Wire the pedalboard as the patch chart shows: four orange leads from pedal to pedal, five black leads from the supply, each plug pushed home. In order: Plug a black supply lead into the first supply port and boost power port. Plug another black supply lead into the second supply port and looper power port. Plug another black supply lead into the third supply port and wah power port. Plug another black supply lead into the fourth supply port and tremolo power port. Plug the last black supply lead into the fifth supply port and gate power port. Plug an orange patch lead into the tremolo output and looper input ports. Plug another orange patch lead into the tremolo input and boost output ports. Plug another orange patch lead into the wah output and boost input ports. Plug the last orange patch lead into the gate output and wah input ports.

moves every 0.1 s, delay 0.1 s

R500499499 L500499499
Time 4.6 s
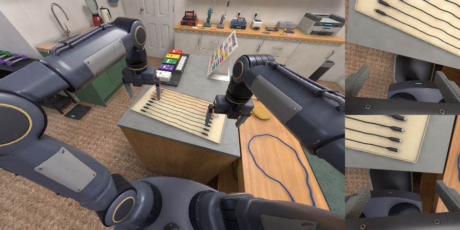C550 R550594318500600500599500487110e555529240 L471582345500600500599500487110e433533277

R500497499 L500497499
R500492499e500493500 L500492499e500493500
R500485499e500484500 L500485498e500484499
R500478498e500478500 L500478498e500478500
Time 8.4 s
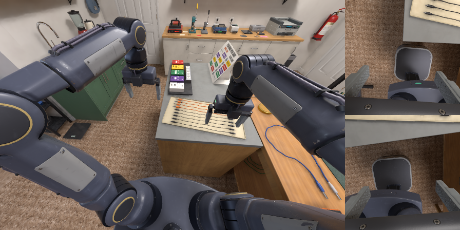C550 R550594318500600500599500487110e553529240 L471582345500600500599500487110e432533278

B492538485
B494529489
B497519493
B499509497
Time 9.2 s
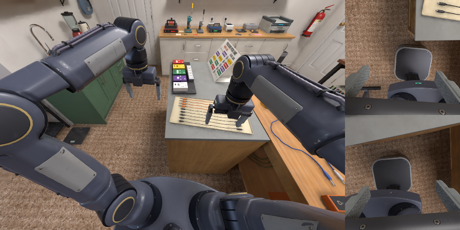C550 R550594318500600500599500487110e553529241 L471582345500600500599500487110e432533278

B511528489
B513534487
B515540484
B517546482
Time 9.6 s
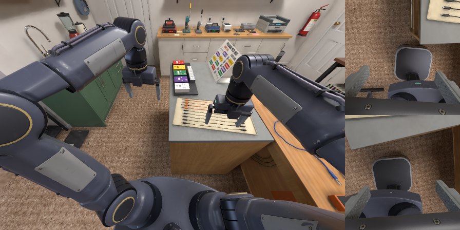C550 R550594318500600500599500487110e553529241 L471582345500600500599500487110e431533279

B520551480
B522557479
B523559478
B524563476
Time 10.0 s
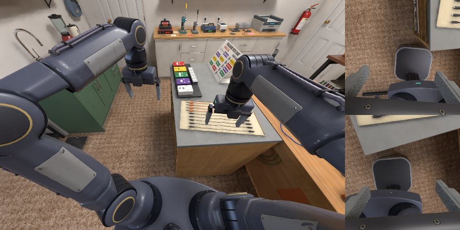C550 R550594318500600500599500487110e552529241 L471582345500600500599500487110e431533279

B525566474
B526568473
B527570473
B528571473
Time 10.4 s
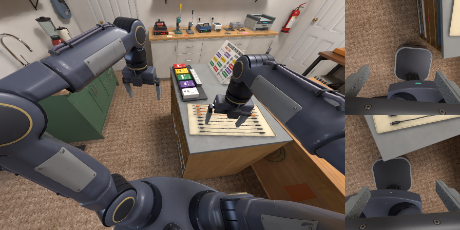C550 R550594318500600500599500487110e552529242 L471582345500600500599500487110e430533280

B528571473
B527569473
B526567474
B525566475
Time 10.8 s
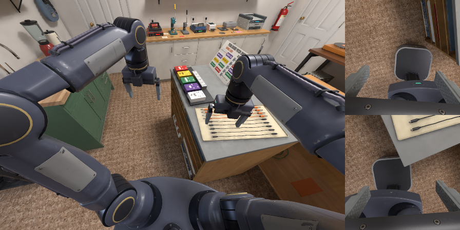C550 R550594318500600500599500487110e552529241 L471582345500600500599500487110e431533280

B524564475
B523559477
B522555479
B520551481
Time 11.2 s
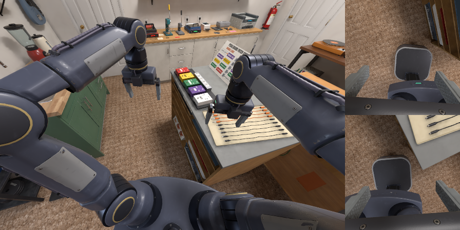C550 R550594318500600500599500487110e553529241 L471582345500600500599500487110e432533279

B518548481
B515541484
B513536486
B511529489
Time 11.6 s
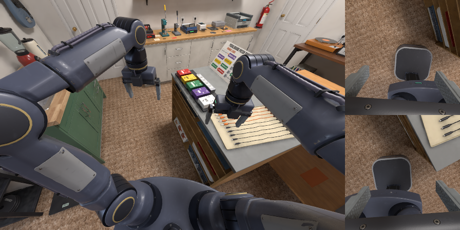C550 R550594318500600500599500487110e554529240 L471582345500600500599500487110e433533278

B508523491
B506516494
B503509497
hold
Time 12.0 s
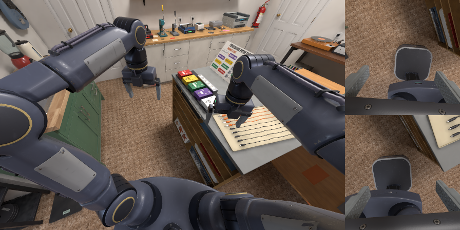C550 R551594318500600500599500487110e556529240 L471582345500600500599500487110e434533277

hold
hold
hold
hold
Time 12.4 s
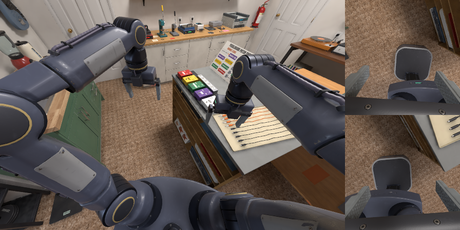C550 R550594318500600500599500487110e555529240 L471582345500600500599500487110e433533277

B502501499
B507503497
B515506494
B524510490
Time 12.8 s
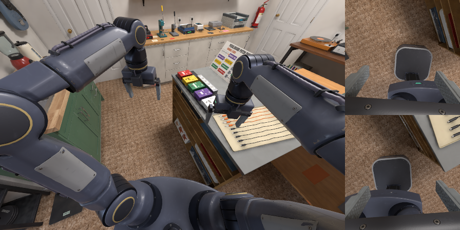C550 R550594318500600500599500487110e555529242 L471582346500600500599500487110e433533279

B532514486
B540517483
B546519481
B552521478
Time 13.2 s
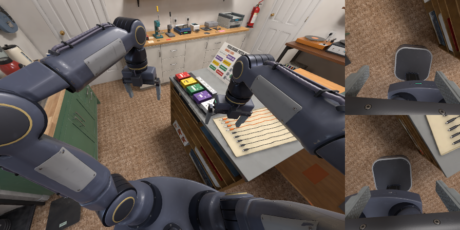C550 R550594318500600500599500487110e555529243 L471582345500600500599500487110e433533281

B559524476
B562525474
B565526473
B568527472
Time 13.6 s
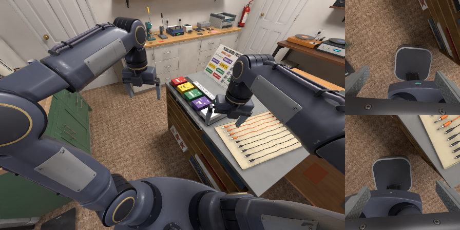C550 R550594318500600500599500487110e554529244 L471582346500600500599500487110e433533282

B567527472
B567527471
B562525474
B560525475
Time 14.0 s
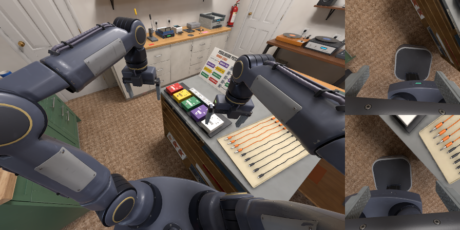C550 R550594318500600500599500487110e555529242 L471582345500600500599500487110e433533281

B557523477
B552521478
B544518481
B537516484
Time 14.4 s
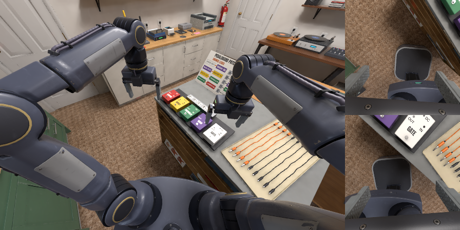C550 R550594318500600500599500487110e555529241 L471582345500600500599500487110e433533279

B530512488
B522509491
B513506495
hold
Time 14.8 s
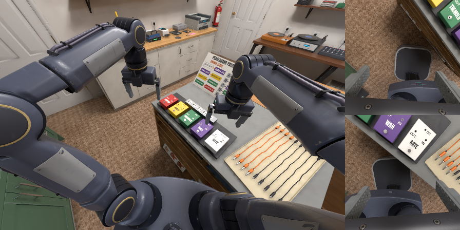C550 R550594318500600500599500487110e555529239 L471582345500600500599500487110e433533276

hold
hold
hold
hold
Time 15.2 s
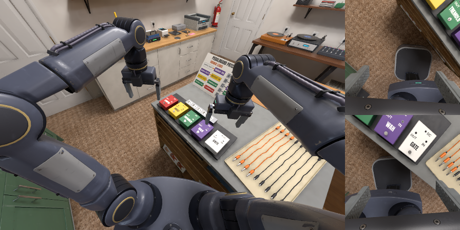C550 R550594318500600500599500487110e555529240 L471582345500600500599500487110e433533277

hold
hold
hold
hold
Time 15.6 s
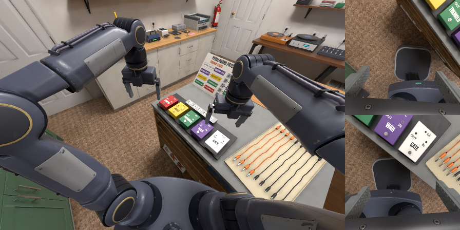C550 R550594318500600500599500487110e555529240 L471582345500600500599500487110e434533277

Le495502504
Le491504506
Le491504507
Le492504506
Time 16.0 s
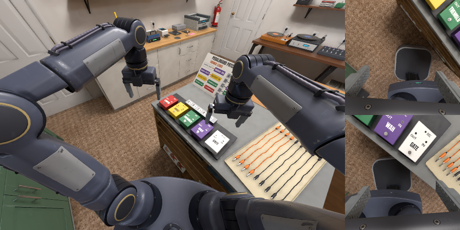C550 R550594318500600500599500487110e555529240 L471582345500600500599500487110e431534279

Le492504506
Le492504507
Le491504507
Le491505508
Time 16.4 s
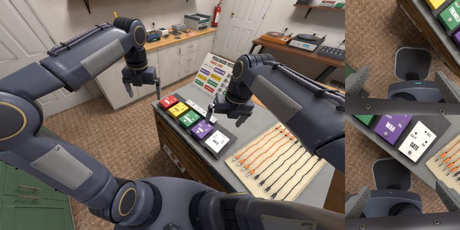C550 R550594318500600500599500487110e555529240 L471582345500600500599500487110e427535282

Le491506508
Le491507509
Le490507511
Le489508512
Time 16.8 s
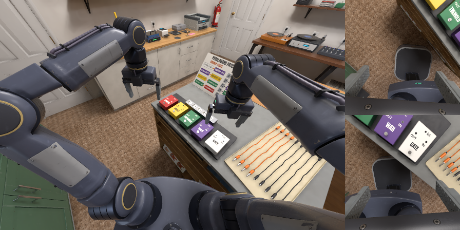C550 R550594318500600500599500487110e555529240 L471582345500600500599500487110e423538285

Le489509513
Le488511515
Le488513517
L501500499e488515519
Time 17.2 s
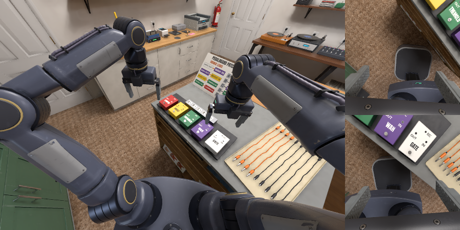C550 R550594318500600500599500487110e555529240 L471582345500600500599500487110e418543291

Le489516519
hold
hold
hold
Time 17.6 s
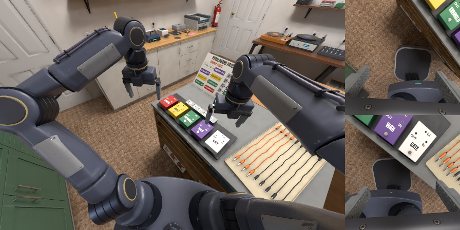C550 R550594318500600500599500487110e555529240 L471582345500600500599500487110e416547296

hold
R501499499 L500499499
R504498499500501501500
R507497499501502502500
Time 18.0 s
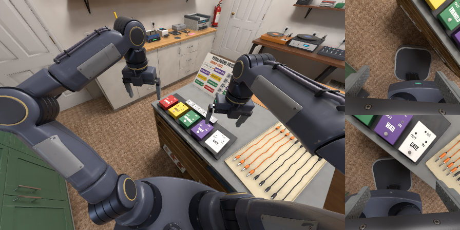C550 R551593318500600500599500486110e556529240 L471582345500600500599500487110e416546296

R511496499501504502500
R515496498501505503500e506500498
R518495498501505504500
R521495498501506505500
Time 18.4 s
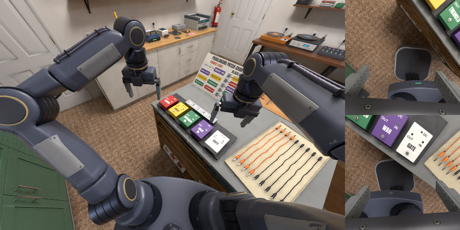C550 R557592318495600502598505480110e559529239 L471582345500600500599500487110e416547296

R525496497500508505500
R528498496500508506500e516502499
R531500496499509507500e520503499
R532502495499510507500e521504500
